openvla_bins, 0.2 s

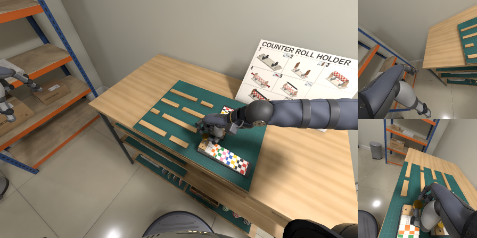R 100 74 564, -21 75 63, -67 -58 47, 12, tips 17 29 106, 18 66 108, 7 45 63, -10 43 56, -22 42 51. L -436 -49 413, 0 63 78, 6 78 -63, 96, tips 15 12 123, 23 -106 124, 6 -106 125, -10 -40 67, -21 -39 60. Base. Head -3 51. Camera 561, 0 -63 -78

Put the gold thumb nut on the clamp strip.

129 134 127 128 125 125 0 128 128 128 128 128 128 128 128 128 128 128 128 128 128 128 128 128 128 128 128 128 255 128 128 128 128 128 128 128 128 128 128 128 128 128 128 128 128 128 128 128 128
